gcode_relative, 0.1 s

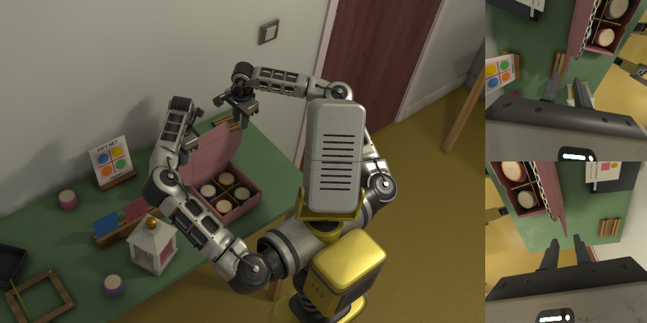R 552 -141 240, -1 -4 -100, 100 8 -1, 29. L 533 105 239, -2 4 -100, -100 -6 2, 28. Base. Camera -432 717 1592, 48 -43 -76, -60 -80 7

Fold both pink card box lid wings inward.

T1 G91 G1 X-1.0 Y0.1 Z-5.1
T2 G91 G1 X-0.1 Y0.8 Z-5.3
